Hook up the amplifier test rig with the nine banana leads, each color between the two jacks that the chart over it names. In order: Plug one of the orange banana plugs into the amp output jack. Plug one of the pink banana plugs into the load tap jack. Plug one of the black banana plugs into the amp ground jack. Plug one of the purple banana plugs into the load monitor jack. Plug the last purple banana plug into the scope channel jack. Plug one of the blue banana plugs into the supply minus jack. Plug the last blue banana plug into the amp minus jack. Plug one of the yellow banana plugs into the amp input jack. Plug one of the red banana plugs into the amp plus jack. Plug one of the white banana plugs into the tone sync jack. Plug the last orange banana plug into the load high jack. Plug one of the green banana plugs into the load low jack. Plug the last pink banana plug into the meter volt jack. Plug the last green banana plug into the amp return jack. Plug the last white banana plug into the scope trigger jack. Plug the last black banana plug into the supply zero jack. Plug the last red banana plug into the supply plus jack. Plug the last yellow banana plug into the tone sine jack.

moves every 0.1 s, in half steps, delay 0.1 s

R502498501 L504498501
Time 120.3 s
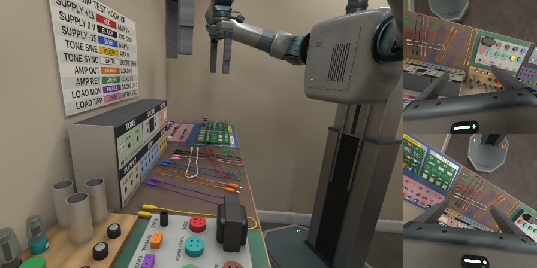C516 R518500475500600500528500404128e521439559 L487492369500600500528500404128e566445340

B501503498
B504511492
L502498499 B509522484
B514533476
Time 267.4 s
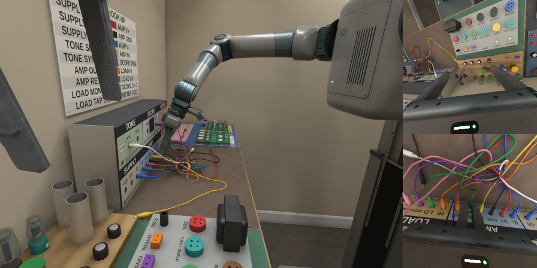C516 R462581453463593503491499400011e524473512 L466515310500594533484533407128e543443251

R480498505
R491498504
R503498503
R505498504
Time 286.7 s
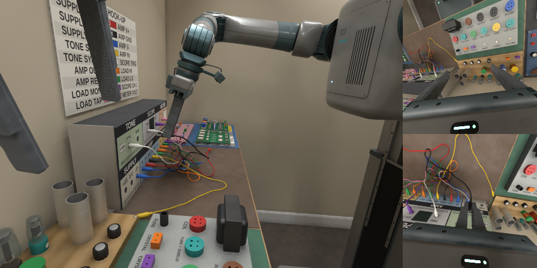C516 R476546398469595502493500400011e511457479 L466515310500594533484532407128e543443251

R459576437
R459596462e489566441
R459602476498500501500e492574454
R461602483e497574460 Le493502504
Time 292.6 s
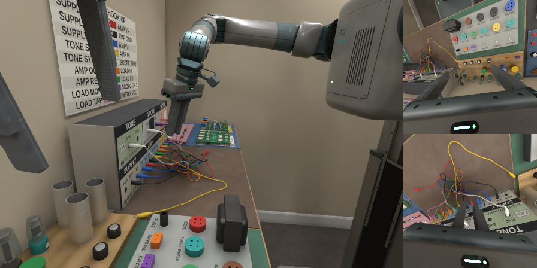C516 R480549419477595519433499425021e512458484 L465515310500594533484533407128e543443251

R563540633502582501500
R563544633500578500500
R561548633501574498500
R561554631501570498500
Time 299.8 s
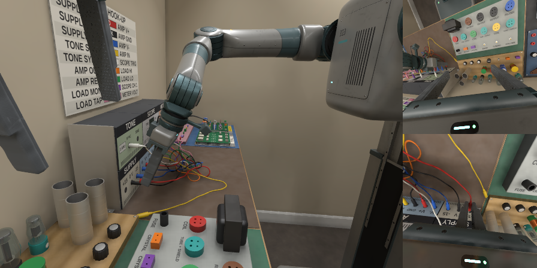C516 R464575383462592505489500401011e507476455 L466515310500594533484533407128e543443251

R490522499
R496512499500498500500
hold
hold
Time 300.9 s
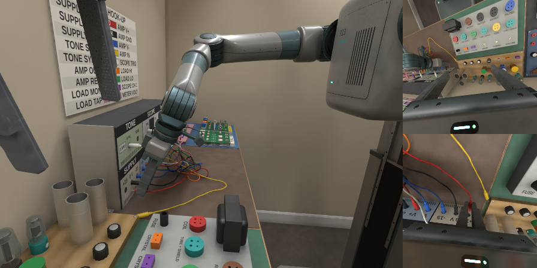C516 R461581382461592504491500400011e507481453 L466515310500594533484533407128e543443251

hold
R499498502499500504500
R495498503500500506500
R489498503
R482498503
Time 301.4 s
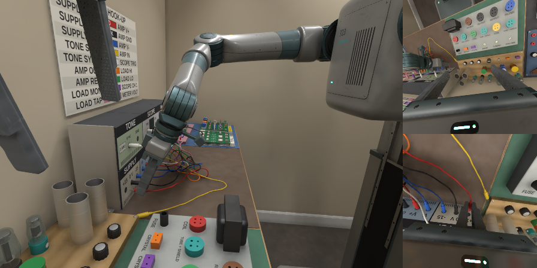C516 R461580382460592504491500400011e507480454 L466515310500594533484533407128e543443251

R476498504499500502500
R474498503
R472498505
R470498504
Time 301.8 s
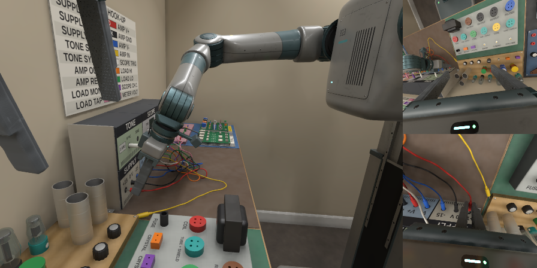C516 R457581382459591504491500400011e507481453 L466515310500594533484533407128e543443251

R470498504
R470498504
hold
R480496505
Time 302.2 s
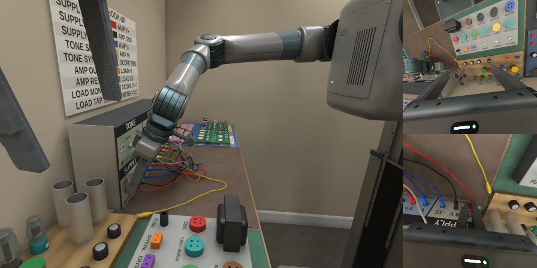C516 R454581383460592504491500400011e507482452 L466515310500594533484532407128e543443251

R493496504
R503496503
R506496502
hold
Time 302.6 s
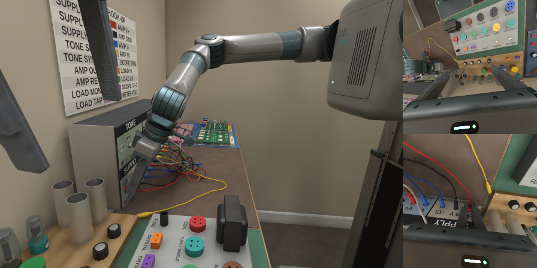C516 R454581383460592504491500400011e507482452 L466515310500594533484533407128e543443252

R506496502
hold
hold
hold
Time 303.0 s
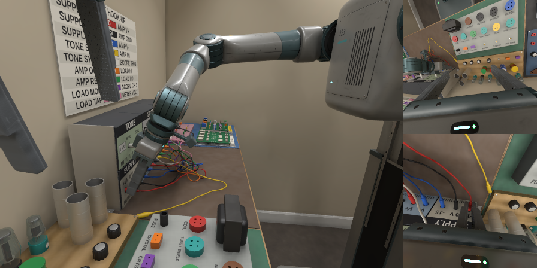C516 R454581383459591504491500400010e507481453 L465515310500594533484533407128e543443251

R506496502500500500510
hold
hold
hold
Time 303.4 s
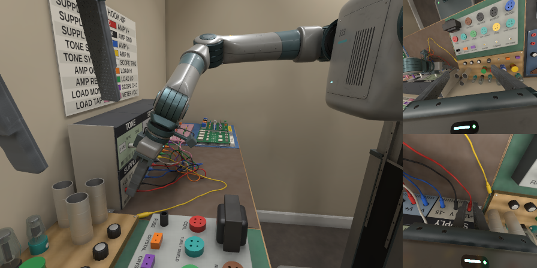C516 R455581383458591504491500400020e507481453 L466515310500594533484533407128e543443251

R508488502
R516466500500498500500
R529450493501490498500
R539450486499478496500
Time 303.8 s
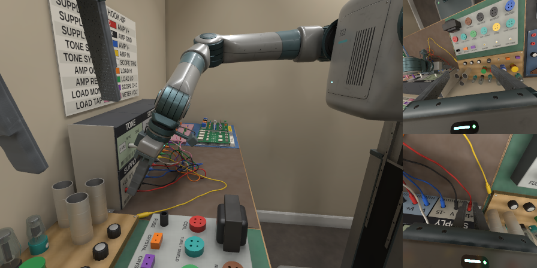C516 R456579383459591504491500400020e507480453 L465515310500594533484533407128e543443251

R544464477500466494500
R543480472500456492500
R540492469501452490500
R538498469503450488500
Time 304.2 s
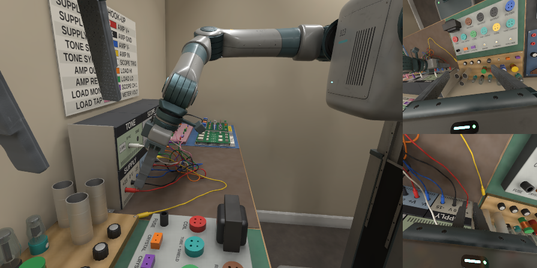C516 R462573379461592497507500400020e507475456 L466515310500594533484533407128e543443251

R536498468503452490500
R533498470503458490500
R529498477502466494500
R521500485502476494500
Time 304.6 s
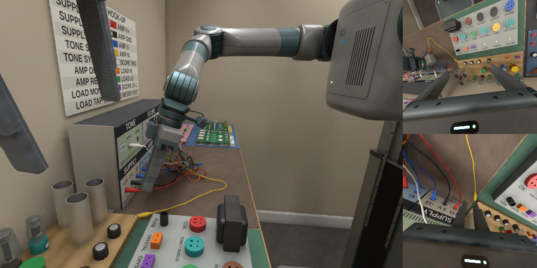C516 R467573374468594489533501406020e507474457 L466515310500594533484533407128e543443251

R515500492
R507500496501492498500
R504498499
hold
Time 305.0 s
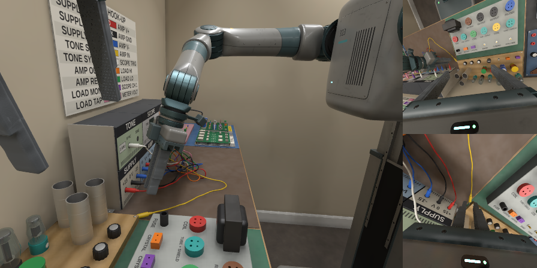C516 R469573371472595487543500410020e507474456 L466515310500594533484533407128e543443251

hold
hold
R498518499
R493538496
R488562492
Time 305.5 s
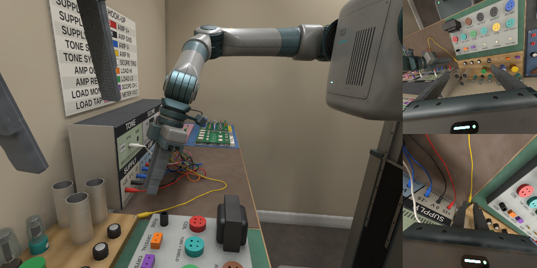C516 R469573371472595487544500410020e507474456 L466515310500594533484533407128e543443251

R484572491
R488566492
R492554498
R496536499
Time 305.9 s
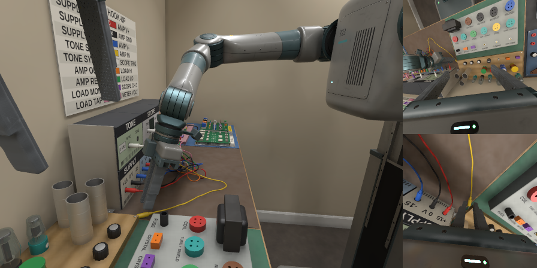C516 R467584370472595487544500410020e507482453 L465515310500594533484533407128e543443251

R498524499
R500514500
R500508500
hold
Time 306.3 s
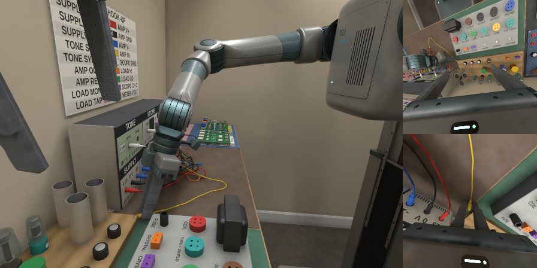C516 R466589370472595487544500410020e508486451 L466515310500594533484532407128e543443251

hold
hold
R502498501500498500480
hold
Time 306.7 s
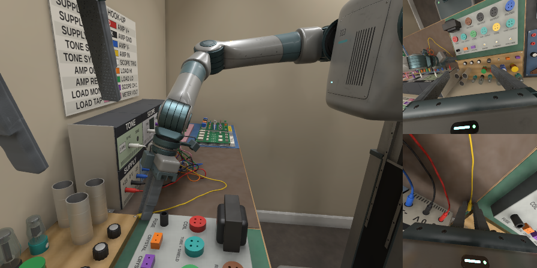C516 R466590369472595487544500410020e508487451 L466515310500594533484533407128e543443251

hold
hold
R503494503
R509476505
R516452511
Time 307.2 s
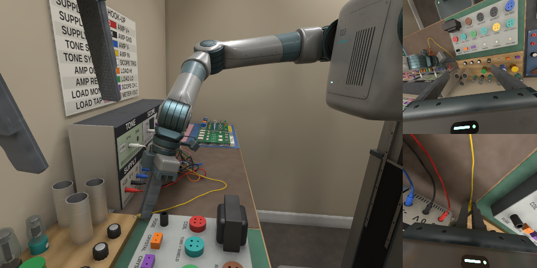C516 R466590369472595486545500411011e508487451 L466515310500594533484533407128e543443251

R521420520500504500500
R526396532500508500500
R525380544500514500500e497410549 Le495502503
R524376554500518500500e501404550
